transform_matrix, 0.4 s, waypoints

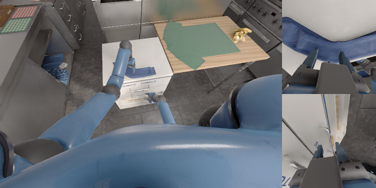R 473 -142 641, 55 35 -76, -81 0 -59, 43. L 638 -16 879, 0 0 -100, -53 -85 0, 71. Base. Camera 91 -11 1525, 43 -8 -90, -18 -98 0
right matrix: 0.207 -0.807 0.553 0.473 -0.938 -0.003 0.347 -0.142 -0.279 -0.590 -0.758 0.641; gripper: 0.043
left matrix: 0.849 -0.528 -0.002 0.638 -0.528 -0.849 -0.001 -0.016 -0.002 0.002 -1.000 0.879; gripper: 0.071
base: 0.000 0.000 0.000

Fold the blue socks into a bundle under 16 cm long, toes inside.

right matrix: 0.207 -0.807 0.552 0.473 -0.938 -0.003 0.347 -0.143 -0.279 -0.590 -0.758 0.641
left matrix: 0.845 -0.534 -0.003 0.638 -0.534 -0.845 0.000 -0.016 -0.002 0.002 -1.000 0.863; gripper: 0.061
